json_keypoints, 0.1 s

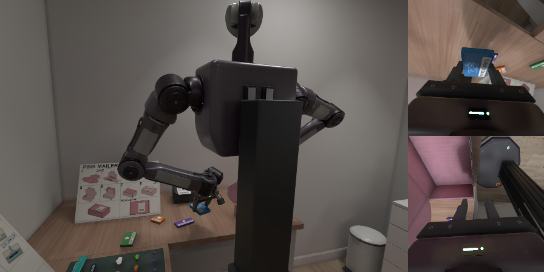R 229 -213 121, -3 34 -94, -100 -8 0, 40. L 315 44 117, 46 12 -88, -25 97 0, 59. Base. Camera -570 351 602, 93 -34 -15, -34 -94 2
{"right": {"points": [231.9, -253.5, 233.4, 258.2, -210.1, 120.7, 198.8, -214.9, 120.7]}, "left": {"points": [259.4, 29.8, 222.3, 304.8, 82.4, 116.8, 324.5, 6.2, 116.7]}, "base": [0.0, 0.0, 0.000]}

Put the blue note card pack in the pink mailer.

{"right": {"points": [231.8, -253.3, 233.5, 258.1, -209.9, 120.7, 198.7, -214.7, 120.7]}, "left": {"points": [253.3, -15.5, 223.2, 303.8, 30.0, 117.2, 313.9, -46.2, 117.1]}, "base": [0.0, -0.1, 0.000]}
